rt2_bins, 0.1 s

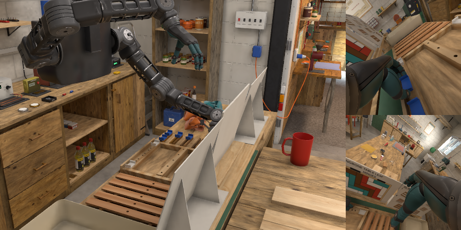R 592 9 590, 0 0 -100, 100 0 0, 96, tips 15 -12 123, 21 106 124, 4 106 125, -13 107 122. L 570 228 79, 2 -10 -100, -19 98 -10, 42, tips 13 -18 124, 24 -74 125, 6 -75 125, -10 -43 56. Base. Camera 1283 -1053 866, -54 76 -35, 81 58 2

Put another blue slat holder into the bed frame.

0 128 128 128 128 128 128 0 128 128 128 128 128 128 128 128 128 128 128 128 128 129 127 128 128 128 183 128 128 128 128 128 128 128 128 128 128 128 128 128 128 128
